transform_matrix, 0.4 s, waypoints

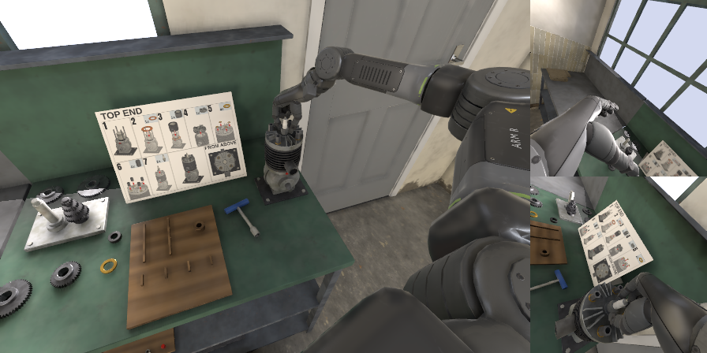R 535 -435 1051, 0 0 -100, 89 46 0, 8, tips 15 31 124, 16 64 126, 6 43 74, -10 40 66, -21 40 59. L 281 351 1432, 71 -55 -43, -63 -78 -3, 96, tips 15 12 123, 21 -106 124, 4 -106 125, -13 -107 122, -28 -104 102. Base. Head -34 45. Camera 58 -45 1469, 58 -39 -71, -55 -83 0
right matrix: -0.463 0.886 -0.002 0.535 0.886 0.463 -0.003 -0.435 -0.002 -0.003 -1.000 1.051; gripper: 0.008; thumb: 0.015 0.031 0.124; index: 0.016 0.064 0.126; middle: 0.006 0.043 0.074; ring: -0.010 0.040 0.066; little: -0.021 0.040 0.059
left matrix: 0.321 -0.625 0.711 0.281 -0.295 -0.780 -0.552 0.351 0.900 -0.032 -0.435 1.432; gripper: 0.096; thumb: 0.015 0.012 0.123; index: 0.021 -0.106 0.124; middle: 0.004 -0.106 0.125; ring: -0.013 -0.107 0.122; little: -0.028 -0.104 0.102
base: 0.000 0.000 0.000
head: -0.587 0.791

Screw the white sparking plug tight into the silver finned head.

right matrix: -0.462 0.887 -0.002 0.535 0.887 0.462 -0.003 -0.435 -0.002 -0.004 -1.000 1.050; gripper: 0.000; thumb: 0.019 0.063 0.110; index: 0.021 0.032 0.109; middle: 0.006 0.043 0.070; ring: -0.010 0.040 0.061; little: -0.021 0.040 0.056
left matrix: 0.321 -0.625 0.711 0.282 -0.295 -0.780 -0.552 0.350 0.900 -0.033 -0.435 1.432
head: -0.586 0.791
